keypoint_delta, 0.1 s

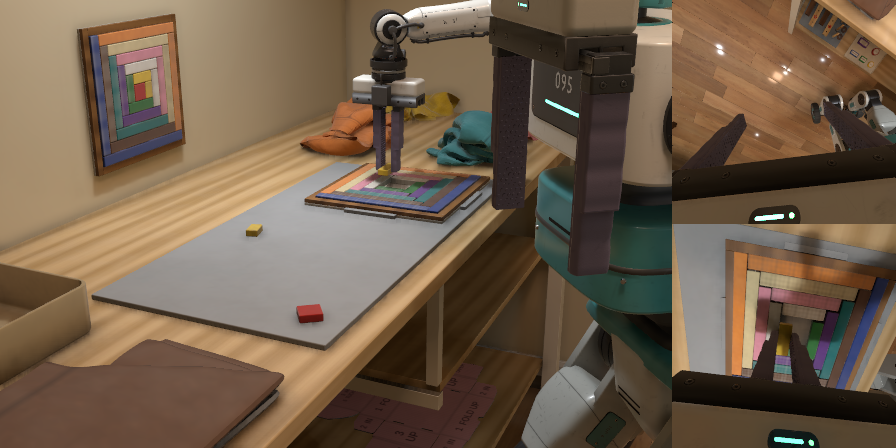R 91 444 1608, 0 100 0, 90 1 -44, 20. L 145 206 585, 0 100 0, -19 0 98, 128. Base. Camera 507, -1 33 94, 100 2 0

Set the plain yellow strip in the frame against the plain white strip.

R517504497509500494493500502 L500500500 B500500500
